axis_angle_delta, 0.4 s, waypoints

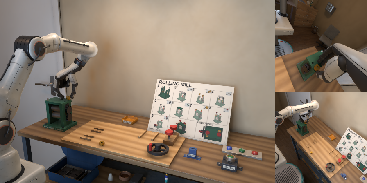R 602 125 179, -1 0 -100, -51 86 1, 32, tips 18 39 176, 34 92 178, 9 92 178, -14 57 93, -30 56 84. Base. Camera -478 -842 609, 87 42 -28, 43 -90 0

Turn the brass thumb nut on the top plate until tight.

position: -0.8 -1.3 0.1; rotation: -0.30 -0.95 0.07 0.3; gripper: 3.1; thumb: 0.3 0.1 0.0; index: 0.1 0.0 0.1; ring: 0.0 0.0 0.0; little: 0.1 0.0 -0.1
base: 0.0 0.0 0.0
